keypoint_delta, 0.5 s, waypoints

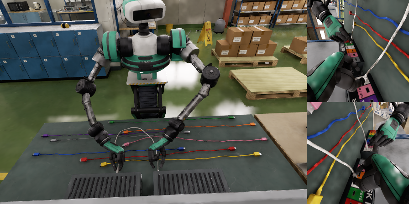R -201 747 476, 2 71 -70, 100 -1 2, 0, tips 16 36 124, 17 57 126, 7 44 63, -10 42 56, -22 42 51. L -6 731 476, 1 70 -71, 100 -1 1, 11, tips 16 -28 124, 15 -65 125, 7 -43 74, -10 -40 66, -21 -39 60. Base. Camera 795, -2 59 81, 100 3 0

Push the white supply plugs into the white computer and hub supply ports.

R500504486501497496501497497t502516494i502484493m500500500r500500500l500500500 L500500500505500500496500500t500500500i500500500m500500500r500500500l500500500 B500500500
